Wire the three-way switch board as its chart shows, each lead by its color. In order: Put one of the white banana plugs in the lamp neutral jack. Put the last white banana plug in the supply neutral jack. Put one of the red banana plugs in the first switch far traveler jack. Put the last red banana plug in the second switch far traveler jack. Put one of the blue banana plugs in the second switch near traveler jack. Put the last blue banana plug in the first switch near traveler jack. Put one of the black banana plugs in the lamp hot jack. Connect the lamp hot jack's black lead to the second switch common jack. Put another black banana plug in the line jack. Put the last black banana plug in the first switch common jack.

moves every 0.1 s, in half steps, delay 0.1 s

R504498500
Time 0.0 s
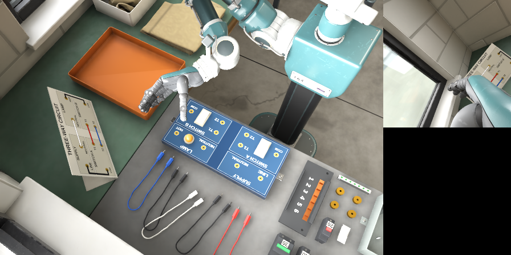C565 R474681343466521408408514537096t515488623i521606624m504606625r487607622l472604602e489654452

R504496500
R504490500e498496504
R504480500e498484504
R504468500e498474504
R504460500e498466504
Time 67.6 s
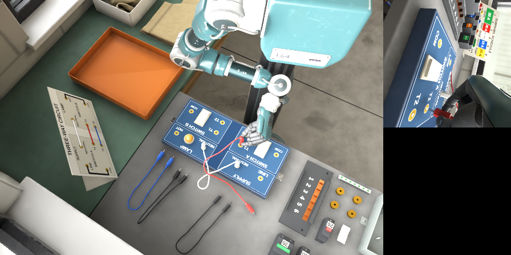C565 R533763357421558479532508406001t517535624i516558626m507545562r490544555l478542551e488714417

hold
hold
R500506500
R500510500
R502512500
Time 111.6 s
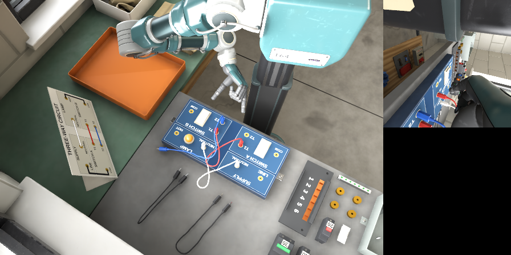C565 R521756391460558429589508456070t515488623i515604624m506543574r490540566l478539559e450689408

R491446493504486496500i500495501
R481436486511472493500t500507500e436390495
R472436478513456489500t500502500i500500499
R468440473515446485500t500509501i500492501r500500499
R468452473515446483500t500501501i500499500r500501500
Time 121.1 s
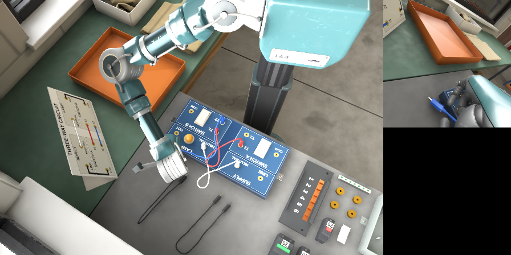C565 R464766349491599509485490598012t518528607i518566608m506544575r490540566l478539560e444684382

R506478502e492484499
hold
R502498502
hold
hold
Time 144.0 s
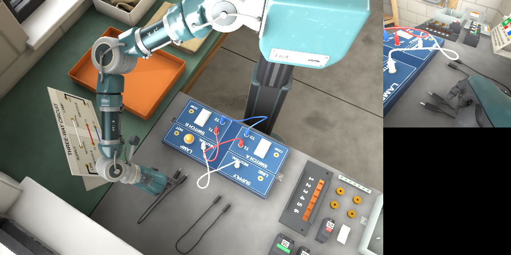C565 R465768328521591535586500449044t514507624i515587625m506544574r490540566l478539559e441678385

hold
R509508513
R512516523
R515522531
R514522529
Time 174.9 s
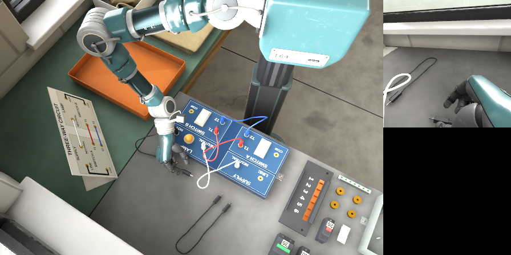C565 R479769336554577465446500416015t515526624i515568625m507544573r490540565l479539559e434662392

hold
hold
R502500502
hold
R502500502
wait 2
Rt500499500i500502500
Rt500491502i499511502
Rt500478502i499524501
Rt500468500i500532499
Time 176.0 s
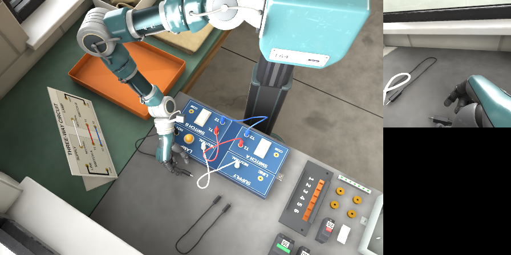C565 R479769336554577465446500416023t515521625i515575627m507544574r490540566l479539560e435662392

Rt501473498i501526497
Rt500482497
hold
hold
hold
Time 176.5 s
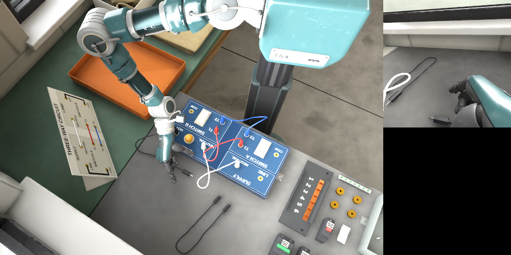C565 R479769336554577465446500416070t515489623i516604624m507544574r490540566l479539560e435662392

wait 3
R502492502503496506500t500509502i500496501
R500484502507492515500t500515502i500491501
R496484504512486523500t500515499i499488500
R498490504514482527500t500512495
R498498504514482529500t500510488i500497498
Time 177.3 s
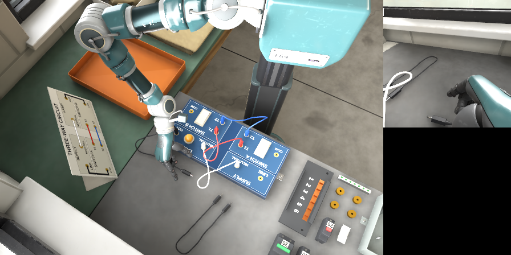C565 R478768337549583472450499413052t515501625i515593627m507544574r490540566l479539560e434659394

R500504502510484527500t500511484i500495490
R500512502508488521500t501510487i501489483
R504516500505492514500t501511493i501489484
R504514500t500503498i501490491
R504506500500498502500t500505499i500497497
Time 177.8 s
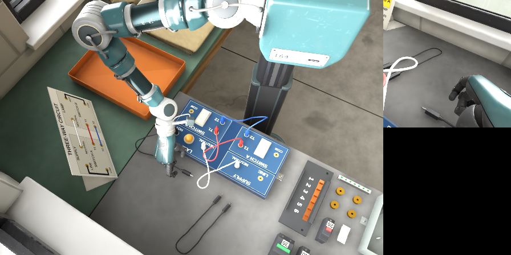C565 R477770338534593485461499408028t516518607i516578610m507544574r490540566l479539560e433658393

Ri500497499
Rt500500499i500498499
Rt500504499i501492498m500500498r500500498l500500498
Rt500501500i500497500m499500501r500500501l501500500
Rt501504499i501495499m500500499r500500499l500500499
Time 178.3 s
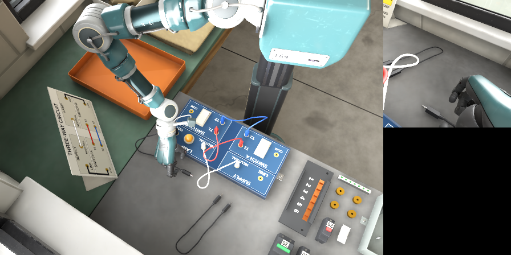C565 R477771338533593485462499407021t516522606i517572607m507544573r490540565l479539559e434658392

Rt501499500i500499501m500500501r500500501l500500501
R509506493502508500500i500499500
R517514485502518500500t500504499i500495499m500500499r500500499l500500499
R521522484502520500500t500501501i500500501m500500501r500500501l501500500
R517528487502516500500t500506499i501495498m500500499r500500499l500500499e509530467
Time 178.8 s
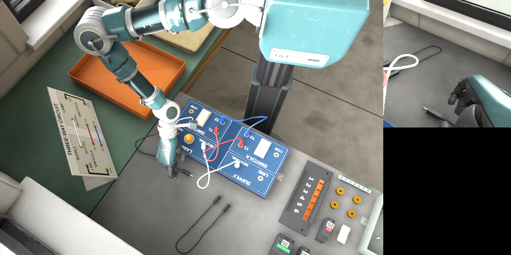C565 R478772336532593484457499410016t517524606i517567607m506544573r490540565l479539559e434661390

R509530493t500499501i499503501m500500501r500500501l500500501
R504530496
R502526502
R502520502
hold
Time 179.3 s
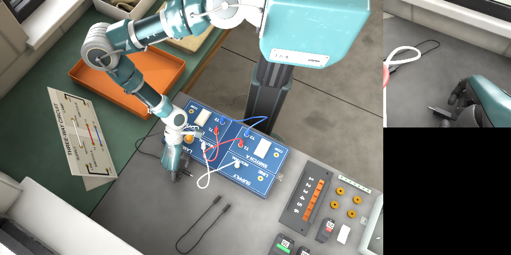C565 R480779334531593482451500413015t517526606i517568608m506543574r490540566l479539560e436668384

hold
hold
hold
R502502500t500502500i500498500
Ri500498499
R502502500t501508497i502492497m500500498r500501498l500500498
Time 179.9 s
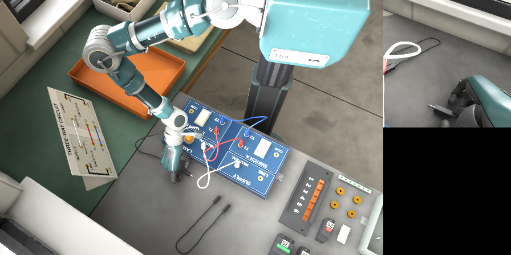C565 R480781334531593482451500413015t517526606i517568608m506543574r490540566l479539560e437669384

Rt501504500i501496500m500500501r499500500l501500500
Ri500496501m500500501
Rt500500502i500497502r500500501l500500501
Rt500501501i500496501
Rt500503500i501495500
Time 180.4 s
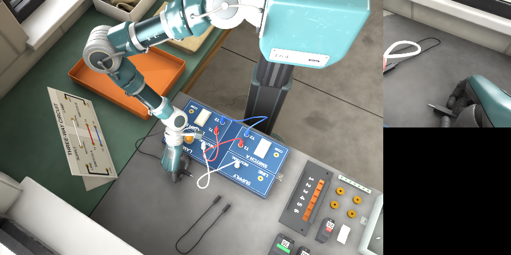C565 R480781334531593482451500413006t518531607i518561608m507543574r490540566l479539560e437669383

Rt500504500i501495500
Rt500502499i500499499
Rt500507496i501493496m500500498r500500499l501500499
Rt501513492i502487491m500500497r500500497l501500497
Rt502517490i503483489m500500497
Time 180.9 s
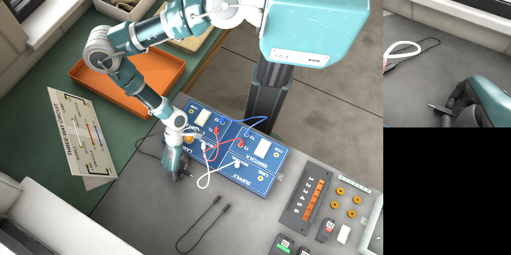C565 R480781334531593482451500413002t518533606i519558608m507544573r490540565l479539559e437669383

Rt502516491i502485490m500500497r500500497l501500497
Rt503518491i499484490m500500497r500500497l501500497
Rm500500497
Rm500500497r500500497l500500498
Rt503517490m500500497r500500497l500500498
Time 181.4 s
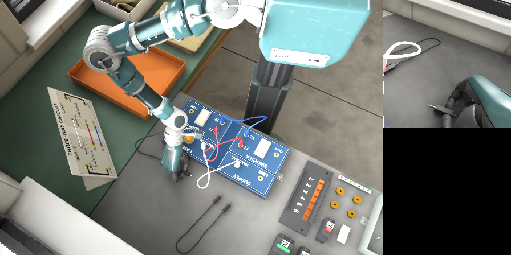C565 R480781334531593482451500413001t517534606i519557607m507544569r490540561l480539555e437669383

hold
R502490502t503519488i503482488m500500497r500501498l500501498
R502474504t503520488m500500497
R503450506r499501498
R505430512i503481487m500501498r499501499l500501499
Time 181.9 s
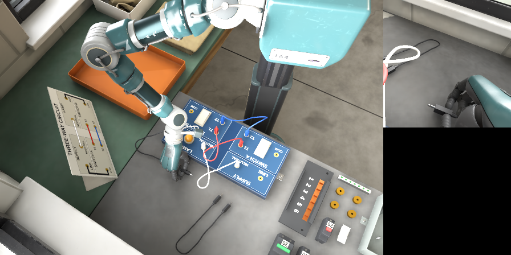C565 R480778334531593482451500413001t517535606i519557608m507544564r491541558l479540552e436667385

R504412522501496506500
R503400534507488515500
R499396542512476525500r500502499l500501499
R486404543515468537500
R466420541514462545500
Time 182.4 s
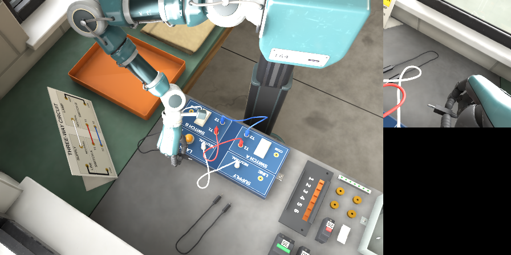C565 R479755342521597491460500408001t517535606i519557608m507545563r490542556l478541551e432650398

R443436537512460549500
R426450542508460549500
R419462555506460549500
R428472574502462548500e532434573
R444478592500464548500e537444567
